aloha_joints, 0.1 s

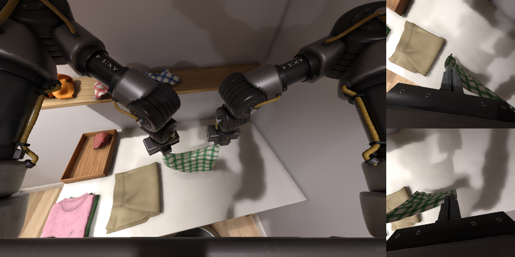R joints 112 14 -112 127 -68 -8 14, 458 -104 1079, 28 4 -96, 13 -99 0, 2. L joints 118 4 -116 132 -69 -1 63, 416 119 1079, 25 14 -96, 51 -86 1, 1. Torso joints 833. Base. Head 0 48. Camera 129 0 1528, 67 0 -74, 0 -100 0
[2.060, 0.077, -2.028, 2.302, -1.203, -0.026, 1.098, 0.01, 1.962, 0.239, -1.947, 2.216, -1.192, -0.134, 0.241, 0.02, 0.833, 0.000, 0.000, 0.000, -0.001, 0.837]

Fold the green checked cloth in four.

[2.056, 0.087, -2.030, 2.297, -1.205, -0.003, 1.168, 0.03, 1.958, 0.227, -1.943, 2.210, -1.191, -0.128, 0.248, 0.03, 0.833, 0.000, 0.000, 0.000, -0.003, 0.838]
